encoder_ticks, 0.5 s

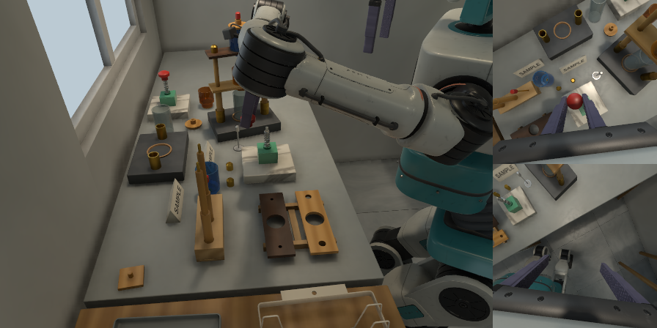R joints -13 137 46 119 -38 87 -127, 306 -211 288, 0 0 -100, 0 -100 0, 128. L joints 117 33 -106 100 -80 84 -99, 498 150 170, 20 6 -98, 28 -96 0, 37. Torso joints 278. Base. Camera 37 827 636, 46 -66 -60, -84 -55 -4
1904,3602,2576,3407,1611,3034,602,128,3376,2423,842,3188,1133,2998,916,37,278,0,0,2048

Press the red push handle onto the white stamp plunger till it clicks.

1904,3601,2576,3408,1610,3034,602,128,3379,2385,866,3243,1145,2995,966,28,278,0,0,2048
